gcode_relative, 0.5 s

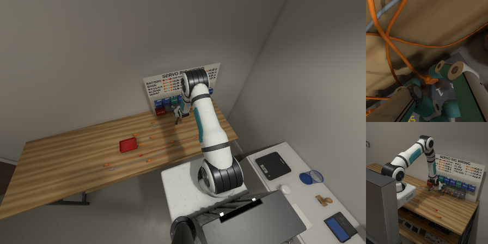R 709 -30 55, 66 0 -75, 75 0 66, 38, tips 0 28 100, 17 -6 147, 16 22 108, -15 20 107, -17 -6 147. Camera 12 163 949, 53 -19 -83, -33 -95 0

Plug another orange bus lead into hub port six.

G91 G1 X-59.3 Y19.2 Z35.3 A0.2 B0.0 C-12.2 S38.0
